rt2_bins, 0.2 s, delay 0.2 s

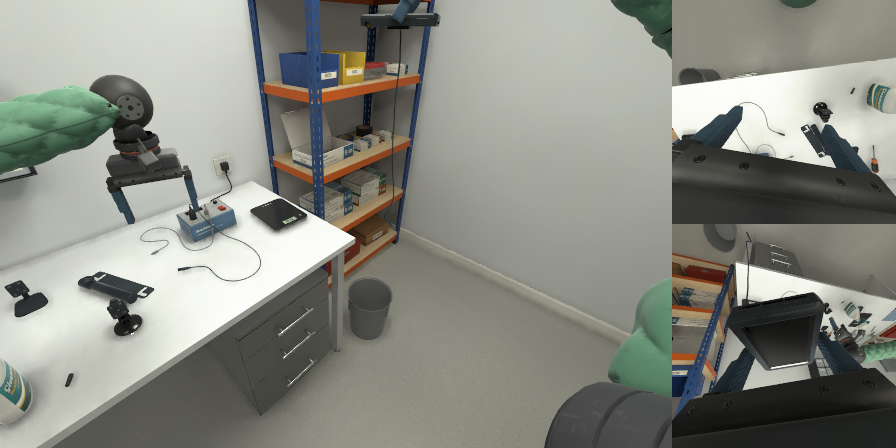R 678 -440 1458, 35 38 -86, -74 68 0, 87. L 762 56 1121, 0 0 -100, 0 100 0, 110. Base. Camera 143 -43 1433, 75 -36 -56, -44 -90 0

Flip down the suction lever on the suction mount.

0 128 128 128 128 128 128 93 128 128 128 128 128 128 0 128 128 128
